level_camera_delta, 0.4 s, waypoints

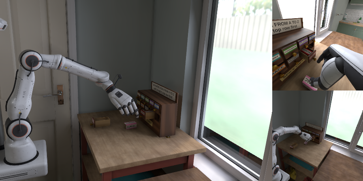R -8 488 1320, 38 88 29, 62 -1 -79, 43, tips 21 22 177, 21 111 178, 9 61 105, -14 57 92, -31 56 82. Base. Camera 600, 1 25 97, 100 -3 0

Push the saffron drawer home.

R529500512500500501500t500500500i500500500m500500500r500500501l501499502
